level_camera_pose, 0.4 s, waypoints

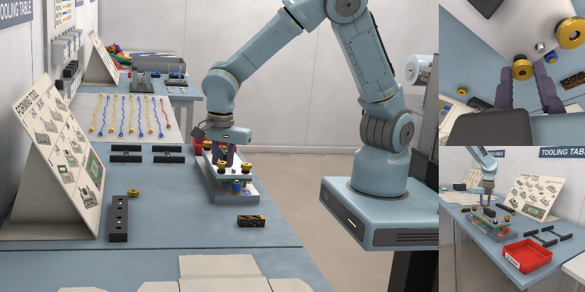R 21 387 1229, 0 100 1, 94 0 -34, 26. Base. Camera 480, 2 27 96, 100 -7 0
R505597557500600501594500466026 B500500500

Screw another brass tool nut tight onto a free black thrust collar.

R508597559501600500527500404000
